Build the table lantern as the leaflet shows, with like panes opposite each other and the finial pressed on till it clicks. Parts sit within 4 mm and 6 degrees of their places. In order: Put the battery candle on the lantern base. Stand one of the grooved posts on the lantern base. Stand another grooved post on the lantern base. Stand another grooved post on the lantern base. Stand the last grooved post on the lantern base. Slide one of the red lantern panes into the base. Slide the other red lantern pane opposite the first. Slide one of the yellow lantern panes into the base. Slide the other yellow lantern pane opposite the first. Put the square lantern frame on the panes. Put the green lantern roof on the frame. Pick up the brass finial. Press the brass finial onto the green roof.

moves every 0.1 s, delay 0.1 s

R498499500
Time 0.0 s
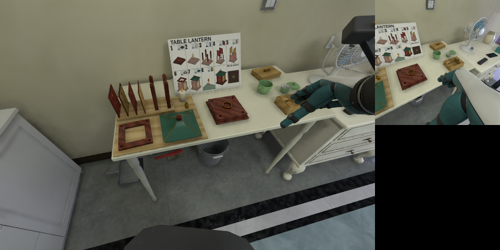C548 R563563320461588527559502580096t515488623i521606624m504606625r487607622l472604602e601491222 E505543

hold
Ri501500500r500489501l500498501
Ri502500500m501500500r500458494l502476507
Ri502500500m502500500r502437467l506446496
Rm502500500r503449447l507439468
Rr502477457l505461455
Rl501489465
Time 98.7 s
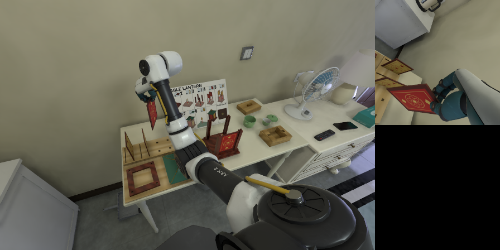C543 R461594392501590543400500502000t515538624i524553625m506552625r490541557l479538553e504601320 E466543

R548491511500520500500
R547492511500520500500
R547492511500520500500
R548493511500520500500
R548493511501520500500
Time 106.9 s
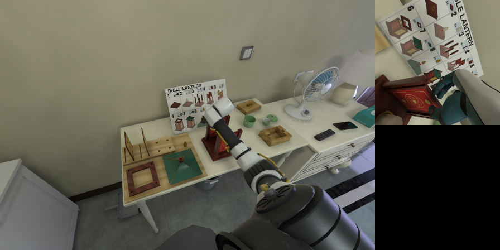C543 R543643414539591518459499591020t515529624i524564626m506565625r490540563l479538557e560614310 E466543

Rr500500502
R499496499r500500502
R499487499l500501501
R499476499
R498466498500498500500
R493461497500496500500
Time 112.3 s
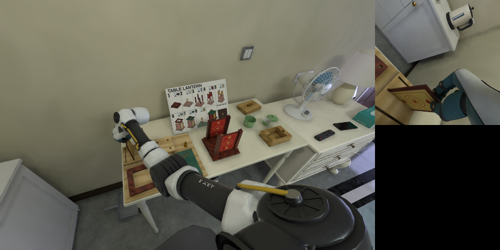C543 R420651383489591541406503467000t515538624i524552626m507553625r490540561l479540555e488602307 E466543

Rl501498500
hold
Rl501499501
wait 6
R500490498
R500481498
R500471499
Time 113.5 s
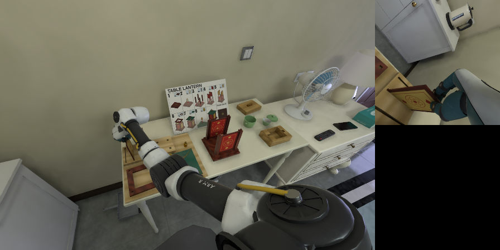C543 R420649383489591541406503467000t515538624i523552626m507553625r490540561l480537556e488603307 E466543

R500463499
R500453499
R500446498500499500500
R500443498
R502444499
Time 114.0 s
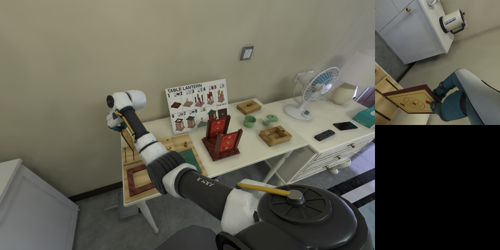C543 R420627383488590541406503466000t515538624i523552626m507553625r490540561l480537556e486600308 E466543

R514450501499500501500
R527457503
R541465505
R548471506500499500500
R553478507
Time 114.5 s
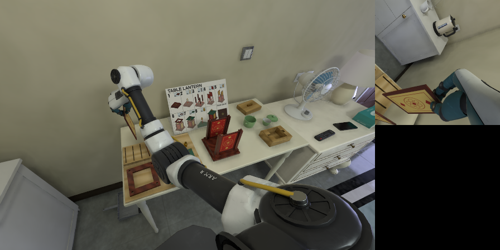C543 R432605385487590541406502466000t515538624i523552626m507553625r490540561l480537556e489596313 E466543

R554481507
R554484507499499500500
R555485507
R556487507
R556488507499500501500
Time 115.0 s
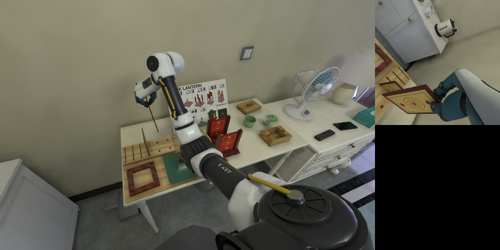C543 R459597389486590540407501464000t515538624i523552626m507553625r490540561l480537556e508599323 E466543

R556488507
R555489507
R555490507500499500500
R555491507500499501500
R555492507
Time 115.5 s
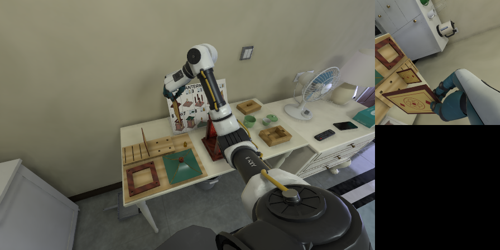C543 R487592393485590540407500464000t515538624i523552626m507553625r490540561l480537556e538597330 E466543

R555493507
R556493507499499500500
R555494507
R556494507500499501500
R555496507
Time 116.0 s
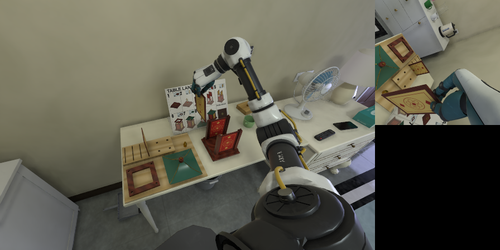C543 R516590398483591539407499463000t515538624i523552626m507553625r490540561l480537556e567586328 E466543

R556497507
R556498507
R555499507
R555501507499499500500
R552506506
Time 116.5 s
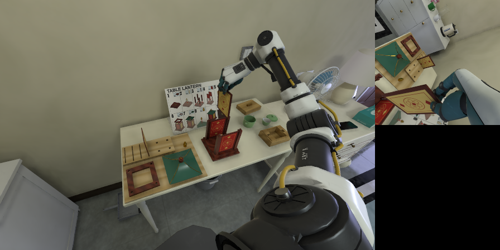C543 R544589403482590539407498462000t515538624i523552626m507553625r490540561l480537556e583573323 E466543

R548510506500500500500
R535518503
R520524501500500500500
R507524499
R501519498
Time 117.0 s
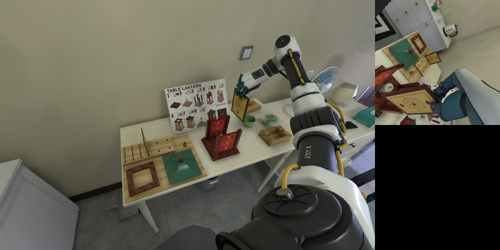C543 R563598406481590538408497461000t515538624i523552626m507553625r490540561l480537556e584570323 E466543

R499510497
hold
hold
hold
R498498498499501501500
R498498498499502502500
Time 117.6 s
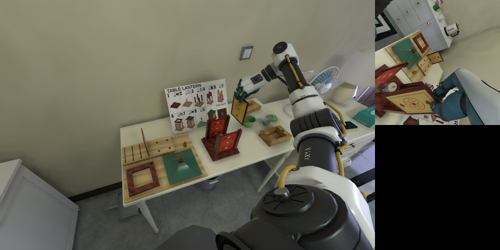C543 R563602405481590538408497461000t515538624i523552626m507553625r490540561l480537556e585572322 E466543

R498498498499503503500
R499498497499503503500
R499497497498502503500
R499497497498502503500
R498498497499502502500
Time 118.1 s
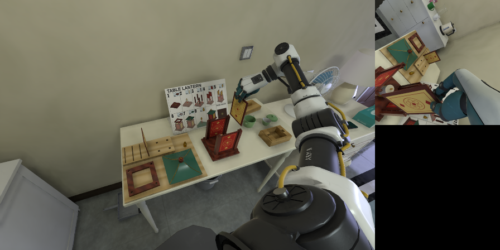C543 R563602405478591537407492465000t515538624i523552626m507553625r490540561l480537556e585571322 E466543

R499500497499502502500
hold
hold
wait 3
R498499497
hold
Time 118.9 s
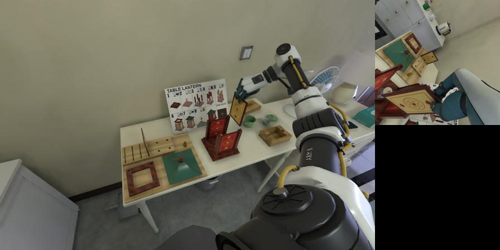C543 R563602405476590536406488468000t515538624i523552626m507553625r490540561l480537556e586571321 E466543

R499498497
hold
hold
hold
R499501497
R499504497
